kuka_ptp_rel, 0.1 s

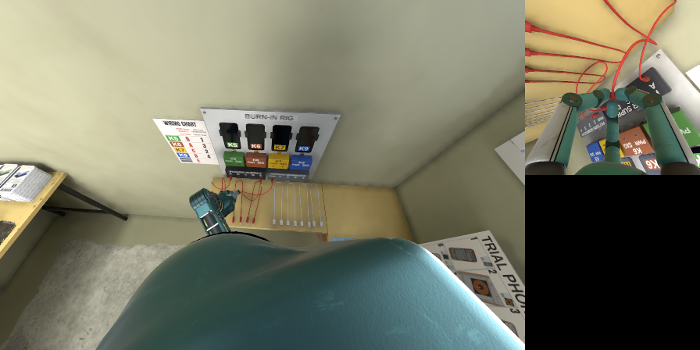R joints -4 5 101 -19 -109 32, 475 -100 112, 50 -59 -64, 66 -21 72, 10, tips 0 -12 152, 11 6 151, -12 7 151. Torso joints 774. Base. Head -30 57. Camera 91 -34 855, 47 -27 -84, -49 -87 0

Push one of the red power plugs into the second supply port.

PTP_REL {A1 0.82, A2 0.73, A3 -1.76, A4 -3.84, A5 0.91, A6 -8.96}
GRIP(0.0)
SET_thumb({thumb_x 1.0, thumb_y 2.0, thumb_z -0.9})
SET_index({index_x -1.0, index_y -1.0, index_z -1.0})
SET_middle({middle_x 2.0, middle_y -1.0, middle_z -1.0})
